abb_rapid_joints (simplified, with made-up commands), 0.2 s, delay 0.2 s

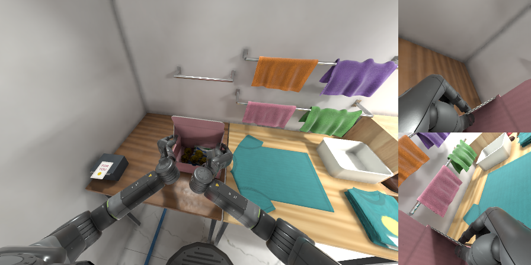R joints 31 4 -63 93 -47 -96 170, 524 -26 936, 97 18 -19, 15 -97 -16, 0, tips 17 39 125, 17 55 126, 7 45 63, -11 43 56, -22 42 51. L joints 19 30 -42 110 -36 -71 163, 546 205 940, 93 -30 -19, -28 -95 16, 0, tips 17 -38 124, 17 -53 126, 6 -45 63, -10 -43 56, -22 -41 51. Torso joints 328. Base. Head 8 42. Camera 81 14 1425, 72 10 -68, 14 -99 0
T_ROB_R: MoveAbsJ [31.1,4.1,-63.4,92.5,-47.4,-95.8,170.3], v10, fine, tool0;
T_ROB_R: g_MoveTo 0.0;
T_ROB_R: Set_thumb [16.9,39.3,124.6];
T_ROB_R: Set_index [17.4,54.6,126.4];
T_ROB_R: Set_middle [6.6,45.3,62.5];
T_ROB_R: Set_ring [-10.5,42.9,55.8];
T_ROB_R: Set_little [-22.3,42.2,50.6];
T_ROB_L: MoveAbsJ [19.3,29.7,-42.5,109.6,-35.7,-71.1,163.3], v10, fine, tool0;
T_ROB_L: g_MoveTo 0.0;
T_ROB_L: Set_thumb [16.8,-38.1,124.5];
T_ROB_L: Set_index [17.1,-52.5,125.8];
T_ROB_L: Set_middle [6.0,-44.6,63.2];
T_ROB_L: Set_ring [-10.2,-43.0,56.1];
T_ROB_L: Set_little [-21.9,-41.4,51.3];
Set_torso [328.5];
Set_base [0.0,0.0,0.0];
Set_head [8.0,42.1];

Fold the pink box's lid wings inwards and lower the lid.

T_ROB_R: MoveAbsJ [29.5,4.5,-64.0,91.5,-50.1,-93.4,172.4], v40, fine, tool0;
T_ROB_R: g_MoveTo 0.1;
T_ROB_R: Set_thumb [15.9,49.3,121.6];
T_ROB_R: Set_index [19.1,39.5,121.0];
T_ROB_R: Set_middle [6.6,45.4,62.4];
T_ROB_R: Set_ring [-10.3,43.1,56.0];
T_ROB_R: Set_little [-21.8,42.2,50.5];
T_ROB_L: MoveAbsJ [16.3,28.6,-40.8,108.8,-39.7,-67.2,165.1], v60, fine, tool0;
T_ROB_L: Set_thumb [19.1,-50.0,120.5];
T_ROB_L: Set_index [18.5,-40.8,121.7];
T_ROB_L: Set_middle [6.0,-44.7,63.1];
T_ROB_L: Set_ring [-10.3,-43.2,55.7];
T_ROB_L: Set_little [-21.5,-41.4,51.4];
Set_base [0.1,0.0,0.0];
